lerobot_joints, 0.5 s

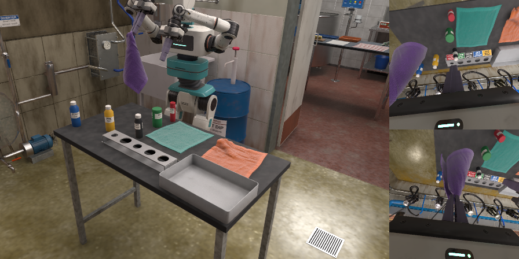R joints 133 9 -90 69 -88 96 -115, 556 -39 495, 61 -7 -79, 11 99 0, 4. L joints 121 35 -92 87 93 -86 46, 582 164 381, 50 -6 -87, 12 99 0, 0. Torso joints 392. Base. Camera 1928 1096 791, -79 -42 -45, -49 87 3
{"right_j1.pos": 132.6, "right_j2.pos": 9.2, "right_j3.pos": -89.6, "right_j4.pos": 69.4, "right_j5.pos": -88.0, "right_j6.pos": 96.3, "right_j7.pos": -114.6, "right_grip.pos": 3, "left_j1.pos": 121.3, "left_j2.pos": 35.4, "left_j3.pos": -92.5, "left_j4.pos": 87.5, "left_j5.pos": 93.3, "left_j6.pos": -85.6, "left_j7.pos": 45.8, "left_grip.pos": 0, "t1.pos": 391.7, "forward.pos": 0.0, "left.pos": 0.0, "turn_left.pos": 0.0}

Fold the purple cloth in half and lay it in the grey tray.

{"right_j1.pos": 132.6, "right_j2.pos": 9.2, "right_j3.pos": -89.6, "right_j4.pos": 69.4, "right_j5.pos": -88.0, "right_j6.pos": 96.3, "right_j7.pos": -114.5, "right_grip.pos": 0, "left_j1.pos": 121.3, "left_j2.pos": 35.3, "left_j3.pos": -92.5, "left_j4.pos": 87.5, "left_j5.pos": 93.3, "left_j6.pos": -85.6, "left_j7.pos": 45.9, "left_grip.pos": 0, "t1.pos": 391.7, "forward.pos": 0.0, "left.pos": 0.0, "turn_left.pos": 0.0}
